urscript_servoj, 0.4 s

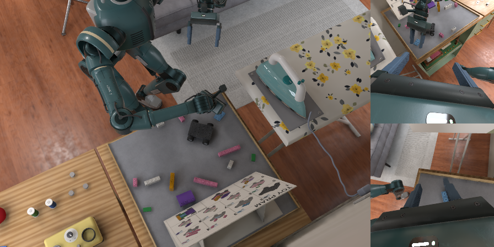R joints 79 40 -80 88 -74 59 -39, 536 -67 62, 11 65 -75, 99 -17 0, 54. L joints 56 35 -27 134 -99 89 -4, 375 57 215, 33 -70 -63, -94 -22 -25, 110. Torso joints 237. Base. Camera 779 -800 1391, -21 38 -90, 86 51 1
servoj([1.3798, 0.6910, -1.4002, 1.5409, -1.2867, 1.0219, -0.6844]) # right
rq_move(129) # right
servoj([0.9770, 0.6125, -0.4732, 2.3392, -1.7350, 1.5596, -0.0775]) # left
rq_move(0) # left
set_torso([0.237])
set_base([0.000, 0.000, 0.0000])

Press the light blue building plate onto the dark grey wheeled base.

servoj([1.3471, 0.7006, -1.4027, 1.5051, -1.2887, 1.0123, -0.7372]) # right
